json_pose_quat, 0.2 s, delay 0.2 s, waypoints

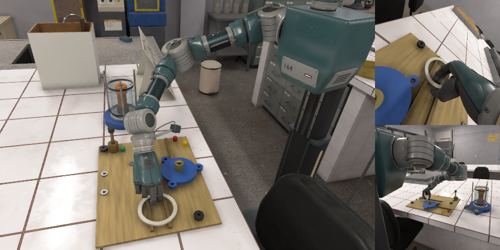R 579 -6 29, 0 -1 -100, 21 98 -1, 22, tips 15 28 124, 24 65 126, 6 66 125, -10 40 66, -21 39 60. Base. Camera 785 511 644, -43 -72 -55, -87 49 4
{"arm": {"position": [0.579, -0.006, 0.029], "rotation": [0.000, 0.108, 0.994, -0.006], "gripper": 0.022, "thumb": [0.015, 0.028, 0.124], "index": [0.024, 0.065, 0.126], "middle": [0.006, 0.066, 0.125], "ring": [-0.010, 0.040, 0.066], "little": [-0.021, 0.039, 0.060]}, "base": [0.000, 0.000, 0.000]}

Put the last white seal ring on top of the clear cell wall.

{"arm": {"position": [0.579, -0.006, 0.027], "rotation": [0.001, 0.108, 0.994, -0.006], "gripper": 0.016, "thumb": [0.015, 0.032, 0.124], "index": [0.024, 0.061, 0.126], "middle": [0.006, 0.062, 0.125]}}
